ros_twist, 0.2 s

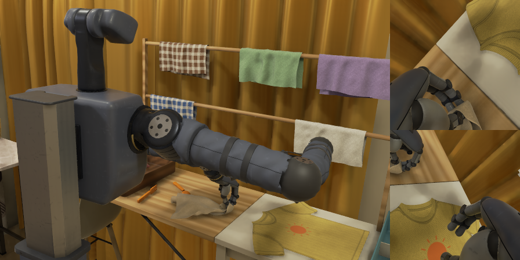R 449 -477 141, 0 0 -100, 83 55 0, 32, tips 15 23 124, 24 71 126, 6 71 125, -10 40 66, -22 39 60. L 485 -239 28, 0 0 -100, -94 35 0, 0, tips 17 -42 122, 23 -57 125, 6 -56 124, -10 -43 57, -22 -42 52. Base. Camera -715 -689 680, 86 43 -28, 46 -89 4

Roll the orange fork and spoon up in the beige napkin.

right_twist: {linear: {x: 0.000, y: 0.002, z: 0.002}, angular: {x: 0.00, y: 0.00, z: 0.00}}
right_gripper: {position: 0.032}
right_thumb: {thumb_x: 0.000, thumb_y: 0.000, thumb_z: 0.000}
right_index: {index_x: 0.000, index_y: 0.000, index_z: 0.000}
right_middle: {middle_x: 0.000, middle_y: 0.000, middle_z: 0.000}
right_ring: {ring_x: 0.000, ring_y: 0.000, ring_z: 0.000}
right_little: {little_x: 0.000, little_y: 0.000, little_z: 0.000}
left_twist: {linear: {x: 0.000, y: -0.001, z: -0.003}, angular: {x: 0.00, y: 0.00, z: 0.00}}
left_gripper: {position: 0.029}
left_thumb: {thumb_x: -0.008, thumb_y: 0.095, thumb_z: 0.017}
left_index: {index_x: 0.004, index_y: -0.061, index_z: 0.006}
left_middle: {middle_x: 0.003, middle_y: -0.062, middle_z: 0.012}
left_ring: {ring_x: 0.000, ring_y: 0.013, ring_z: 0.028}
left_little: {little_x: 0.003, little_y: 0.006, little_z: 0.016}
cmd_vel: {linear: {x: 0.000, y: 0.000}, angular: {z: 0.00}}
